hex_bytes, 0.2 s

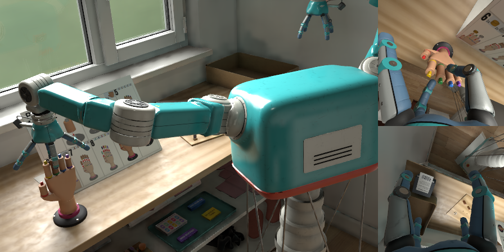R 468 469 1642, 0 100 0, -94 0 -35, 126, tips 0 -73 123, 72 0 123, 0 72 123, -72 0 123. L -414 596 994, -2 100 1, -46 -2 89, 34, tips 0 24 123, 96 0 109, 0 -23 123, -96 0 109. Base. Camera 797, -3 46 89, 100 7 0

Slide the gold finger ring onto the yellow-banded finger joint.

8008008008008008000008008008008008008008008008008008008007D58126EF80080281CBBD800800800800800800800800800800800800800800800
